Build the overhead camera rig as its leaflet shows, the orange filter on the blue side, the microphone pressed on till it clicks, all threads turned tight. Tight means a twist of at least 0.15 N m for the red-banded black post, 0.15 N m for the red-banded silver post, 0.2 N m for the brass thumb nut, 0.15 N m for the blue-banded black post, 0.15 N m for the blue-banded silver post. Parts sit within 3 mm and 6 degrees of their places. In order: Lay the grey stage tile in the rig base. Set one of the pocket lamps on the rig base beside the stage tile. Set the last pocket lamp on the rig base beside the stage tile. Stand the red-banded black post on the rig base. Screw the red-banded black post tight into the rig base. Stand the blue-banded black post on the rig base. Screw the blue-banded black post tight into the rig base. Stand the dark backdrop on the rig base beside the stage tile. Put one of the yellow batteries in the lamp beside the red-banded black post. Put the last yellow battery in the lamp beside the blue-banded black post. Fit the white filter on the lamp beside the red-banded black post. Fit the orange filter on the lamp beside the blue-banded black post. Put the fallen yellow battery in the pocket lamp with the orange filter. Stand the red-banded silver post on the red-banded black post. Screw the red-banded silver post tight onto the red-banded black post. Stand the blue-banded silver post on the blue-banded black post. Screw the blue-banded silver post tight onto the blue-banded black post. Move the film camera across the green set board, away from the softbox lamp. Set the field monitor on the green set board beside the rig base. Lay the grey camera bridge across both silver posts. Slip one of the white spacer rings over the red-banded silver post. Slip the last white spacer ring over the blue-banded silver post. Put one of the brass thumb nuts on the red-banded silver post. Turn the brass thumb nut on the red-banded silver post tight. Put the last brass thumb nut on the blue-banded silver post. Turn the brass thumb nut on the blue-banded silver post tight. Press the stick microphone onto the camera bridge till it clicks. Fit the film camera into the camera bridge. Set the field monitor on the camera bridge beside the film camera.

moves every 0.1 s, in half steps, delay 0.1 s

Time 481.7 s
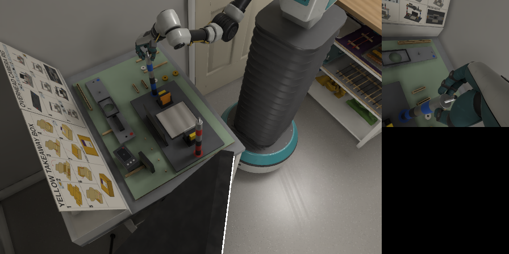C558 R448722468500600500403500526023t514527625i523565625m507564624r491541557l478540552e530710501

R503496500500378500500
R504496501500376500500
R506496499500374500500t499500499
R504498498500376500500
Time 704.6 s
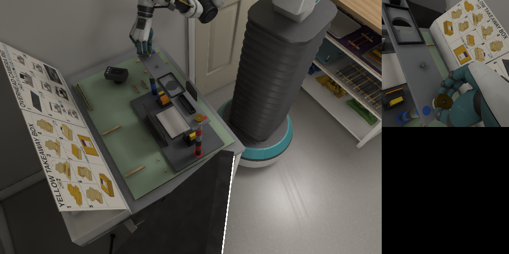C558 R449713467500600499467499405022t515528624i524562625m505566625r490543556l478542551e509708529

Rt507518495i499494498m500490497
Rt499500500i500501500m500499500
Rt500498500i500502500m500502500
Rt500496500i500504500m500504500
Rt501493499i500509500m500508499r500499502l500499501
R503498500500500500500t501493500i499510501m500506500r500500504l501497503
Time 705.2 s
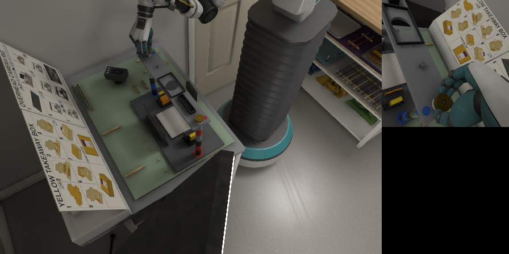C558 R449713467500600499467499406028t514524624i524565625m506569626r490543556l478542551e509708529

Rt500497500i500506501m501502500r500499505l501498505
R504496501r500499503
Rt500501500r501497504
Rr500498503l500501503
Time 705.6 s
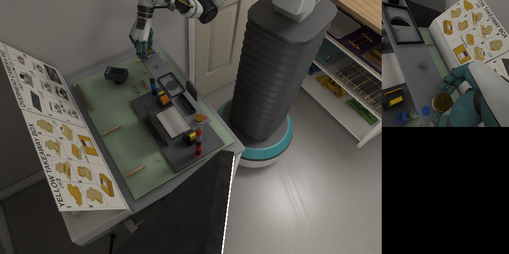C558 R449713467500600499467499406040t515519624i524574626m506574625r490542561l478539555e509708529

Rt500501500r500499503
Rr500500502l501500502
Rr500500502
R503492500t500497500i500502500m500503500l500500501
R503474500l500500501
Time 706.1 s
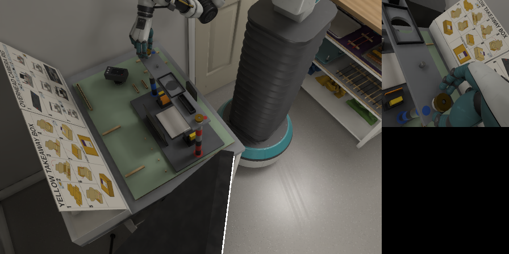C558 R449713468500600499467499406039t515520624i524574626m507574625r490540565l479539558e509708529

R503450502
R502424511502504501500
R500414527502508504500
R495448554504518505500
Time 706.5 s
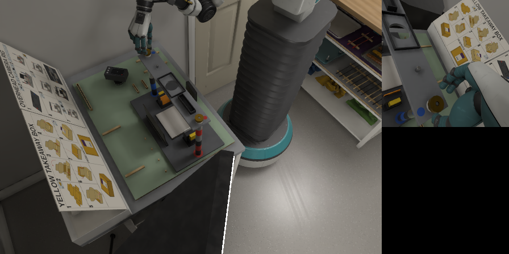C558 R449705468500600499466500406044t515517624i524576626m507577626r490540566l478539559e507705527

R492498578506526505500
R489544589508530506500
R488560586507528508500
R490572580507528508500
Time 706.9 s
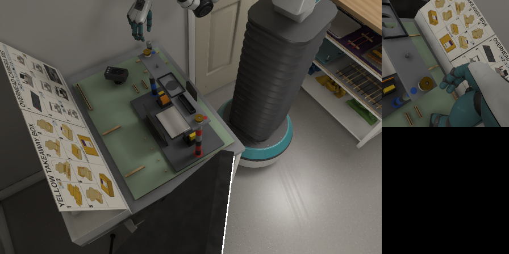C558 R446702482496600503452501412044t515517624i524576626m507577626r490540566l478539559e505706538

R493570577506526505500
R493570577506526505500
R492570578508526506500
R490572577507526508500
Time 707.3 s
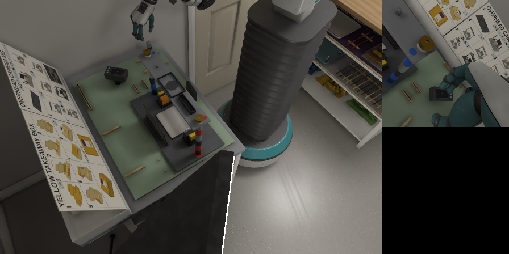C558 R444717498493599509436502423044t515517624i524576626m507577625r490540566l478539559e509712560

R489572579507526508500
R489572579505526506500
R489572579505528506500
R490572577505528506500
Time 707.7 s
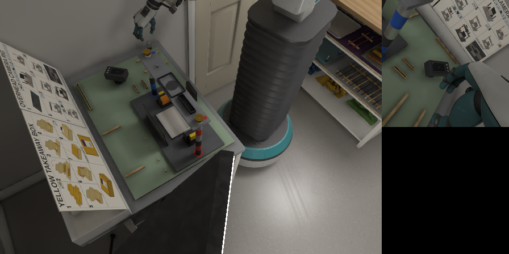C558 R441732514491599514423502436044t515517624i524576626m507577625r490540566l478539559e514711579

R490570577508526506500
R490568574508526506500
R490566570506524505500
R492556561505522506500
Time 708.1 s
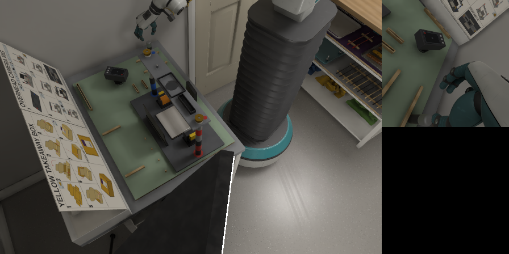C558 R439747530490597520413501452044t515517624i524576626m507577625r490540566l478539559e519709591

R493542547504516505500
R497522525503508502500
hold
hold
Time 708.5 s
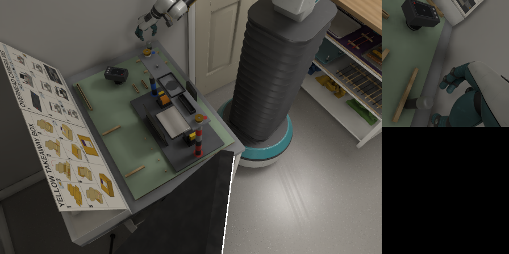C558 R437756541490597524408500462044t515517624i524576626m507577625r490540566l478539559e522710594

hold
hold
hold
R500498497
hold
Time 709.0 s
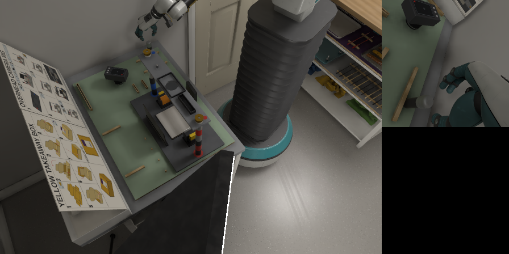C558 R437756541490596524408500462044t515517624i524576626m507577625r490540566l478539559e522710594

hold
hold
R502522497
R502548497499500502500
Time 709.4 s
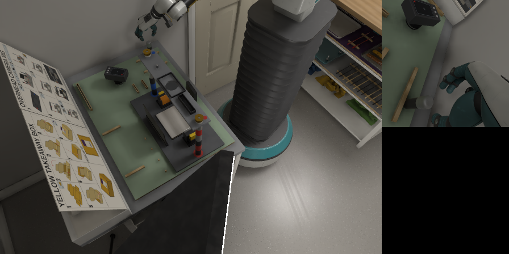C558 R437756540490596524408500462044t515517624i524576626m507577625r490540566l478539559e522710594

R502562497
R502554497
R502532497
hold
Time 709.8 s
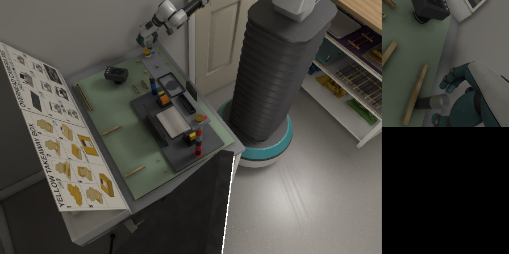C558 R437768540490597524408500462044t515517624i524576626m507577625r490540566l478539559e527717588

hold
Rt500505501i500494500m500495500
hold
Rt500505500i500494500m500495500
Rt500506500i500494500m500494500
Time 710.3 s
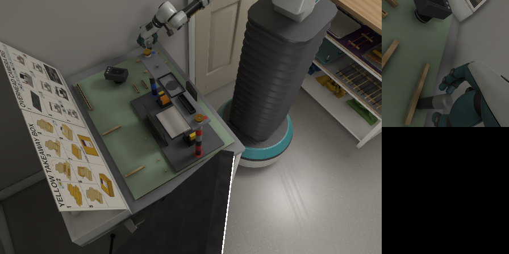C558 R437769540490597524408499462036t515521625i524571626m507573626r490540566l478539559e528718587

Rt500506500i500494500m500495500
Rt500505500i500493500m500494500
Rt500506500i500493500m500494500
Rt500503500i499495500m500494500
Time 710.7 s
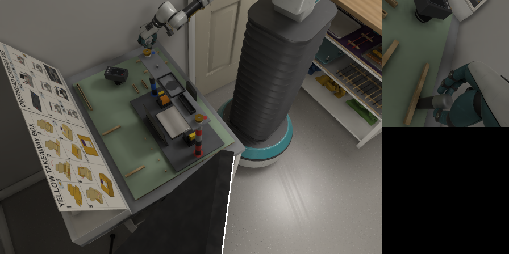C558 R437769540490597524408499462023t515527625i524564626m506566626r490540566l478539559e528718587

R501498498t500501499i499499499m500494499
Rt501512497i499493498m500496498r500501499
Rt502523493i498489496m499493496r500500497l500500498
Rl501500497
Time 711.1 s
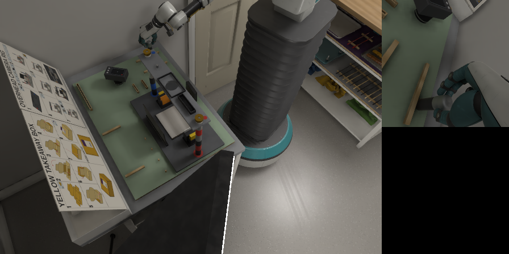C558 R437769540490597524408499462020t515527625i524561626m507562626r490540566l478539559e528718587

Rm499492497r500500497
Rr500500497l501501498
Ri498489496m500491496r500500497l501500498
Rt503521493i498488496r500500497l500500498
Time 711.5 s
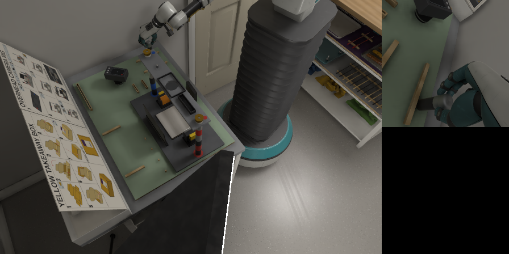C558 R437769540490597524408499462018t514529624i524561626m506562625r490540561l479540556e528718587

Rt503522493r500500497l500500498
Rl500500498
R503486500r500501498l500501498
R503464500l500501498
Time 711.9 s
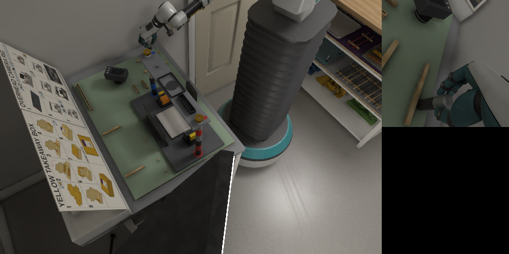C558 R437769540490597524408499462018t514529624i524561626m506562625r490540558l479540553e528718587

R496436495500498500500
R488414486500496500500r500501499l500501499
R478402476500494500500
R473398470500492500500t503524492i498487496m500490496r499501499
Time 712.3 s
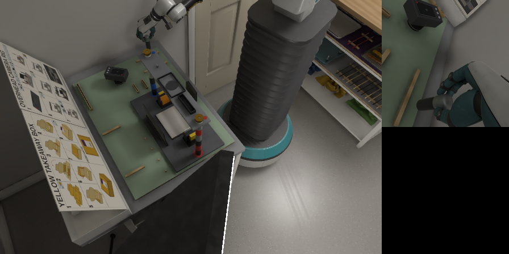C558 R435756539489597524408499460018t514529624i524561626m506562625r490541557l478541551e523713591

R469398467500492500500t504527490i498486495m500489495r499501499
R469396467500492500500r500502499
R473394470500490500500i497486495
R477392473500490500500m499488495
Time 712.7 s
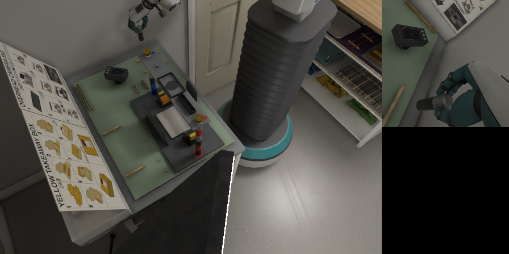C558 R429736532488597523411499455017t514529624i525561626m506562625r490543556l478542551e514706588

R482392477500490500500
R487390478500490500500
R491388481500490500500
R495388486500492500500
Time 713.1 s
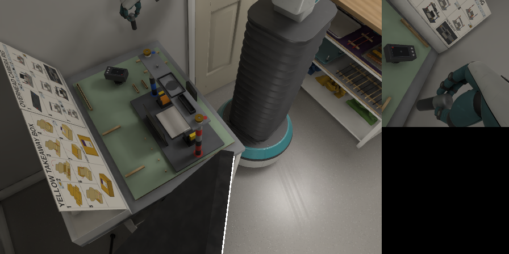C558 R425715528486597522414499449017t514529624i524561626m506562625r490543556l478542551e506700582

R500390490502492501500
R502392491502490501500
R503404492500492500500
R502420494500494500500
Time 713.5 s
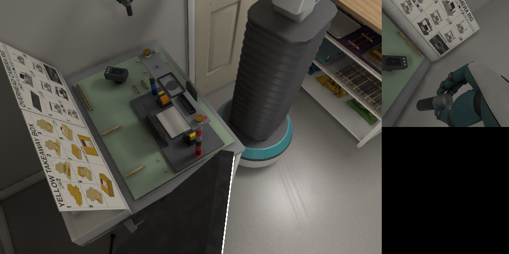C558 R424694526485596522417499444017t514529624i524561626m506562625r490543556l478542551e499694575

R502446497500496500500
R502472497
hold
R503496500
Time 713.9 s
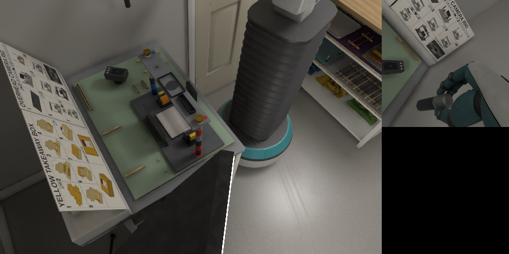C558 R424685525484597521419500442017t514529624i524561626m506562625r490543556l478542551e495691568

hold
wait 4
R504496501
Rt503526491i497485494
hold
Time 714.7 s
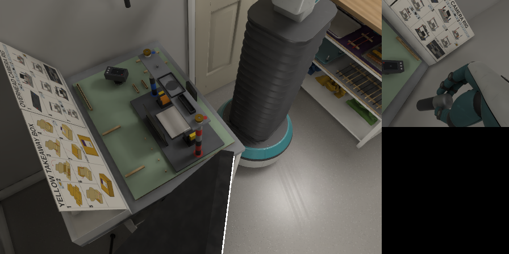C558 R424685526484597521419500442017t514529624i524561626m506562625r490543556l478542551e496691569

hold
B499499503
B496497510
B490493522
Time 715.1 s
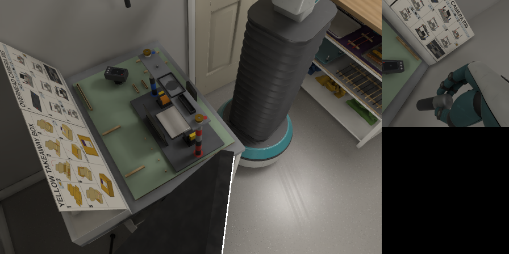C558 R424685525484597521419500442017t514529624i524560626m506562625r490543556l478542551e495691569

B485489535
B481486546
B477483556
B473479565
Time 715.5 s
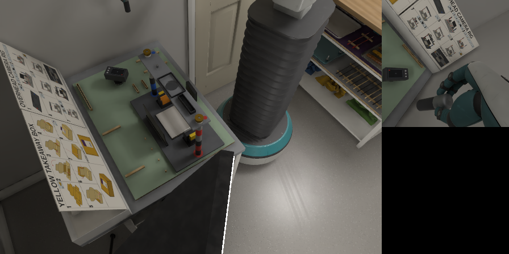C558 R425685516483597519424499435017t514529624i524560626m506562625r490543556l478542551e492691566

B470477572
B468475578
B467474581
B467473583
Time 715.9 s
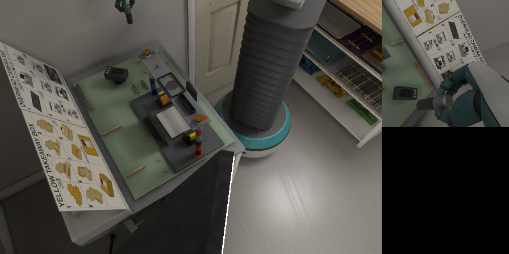C558 R431685496479597516439500421017t514529624i524560626m506562625r490543556l478542551e487691558

B467473583
B467473581
B468475577
B471477571
